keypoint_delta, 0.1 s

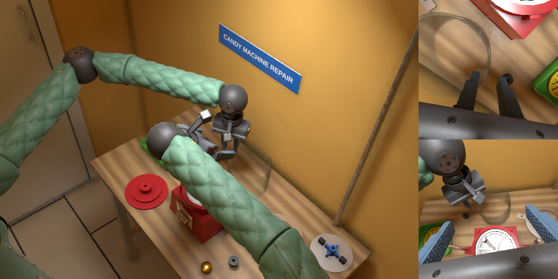R 17 789 733, 53 63 56, 73 0 -68, 109. L 74 973 886, 0 100 0, -92 0 40, 28. Base. Camera 1121, 0 73 69, 100 -1 0

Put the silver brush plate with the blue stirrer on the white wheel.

R547515495502501499500501498 L501500500499500500499500500 B500500500
